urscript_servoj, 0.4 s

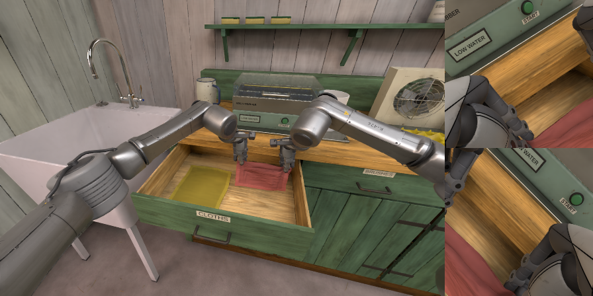R joints 43 76 -27 110 -125 87 -125, 593 -393 834, -2 -6 -100, 94 -35 1, 4, tips 16 33 135, 25 52 135, 7 53 136, -11 52 132. L joints 85 6 -55 53 -118 62 -152, 672 -259 833, -7 -13 -99, -82 58 -2, 0, tips 17 -40 136, 26 -55 136, 7 -57 136, -11 -51 132. Torso joints 534. Camera 142 -28 1254, 81 -23 -54, -28 -96 0
servoj([0.7434, 1.3302, -0.4754, 1.9285, -2.1856, 1.5215, -2.1741]) # right
rq_move(245) # right
set_thumb([0.016, 0.033, 0.135]) # right
set_index([0.025, 0.052, 0.135]) # right
set_middle([0.007, 0.053, 0.136]) # right
set_ring([-0.011, 0.052, 0.132]) # right
servoj([1.4793, 0.1101, -0.9597, 0.9297, -2.0583, 1.0820, -2.6466]) # left
rq_move(255) # left
set_thumb([0.017, -0.040, 0.136]) # left
set_index([0.026, -0.055, 0.136]) # left
set_middle([0.007, -0.057, 0.136]) # left
set_ring([-0.011, -0.051, 0.132]) # left
set_torso([0.534])

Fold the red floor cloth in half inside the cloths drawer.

servoj([0.7577, 1.3308, -0.4742, 1.9097, -2.1804, 1.5189, -2.1925]) # right
rq_move(255) # right
set_thumb([0.017, 0.046, 0.131]) # right
set_index([0.023, 0.045, 0.132]) # right
set_middle([0.006, 0.048, 0.134]) # right
servoj([1.4936, 0.1055, -0.9530, 0.9086, -2.0518, 1.0807, -2.6579]) # left
set_thumb([0.019, -0.057, 0.130]) # left
set_index([0.023, -0.045, 0.132]) # left
set_middle([0.007, -0.051, 0.133]) # left
